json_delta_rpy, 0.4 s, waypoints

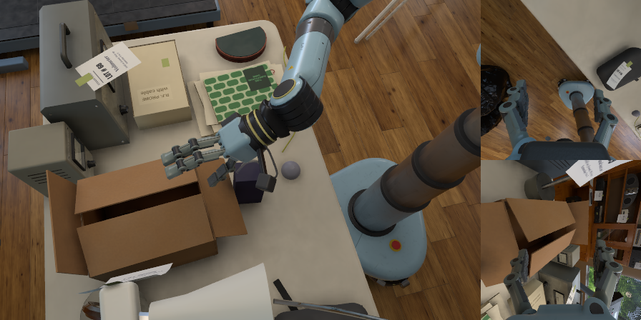R 471 -469 289, 70 -48 -53, 37 -39 84, 104. L 614 241 318, 0 0 -100, 0 -100 0, 104. Camera 630 -284 891, -36 -19 -91, -53 85 3

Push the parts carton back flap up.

{"right": {"position": {"x": -8.2, "y": -7.5, "z": -24.3}, "rotation": {"roll": 2.5, "pitch": -5.3, "yaw": -9.3}}, "left": {"position": {"x": 0.1, "y": -0.1, "z": -0.1}}}
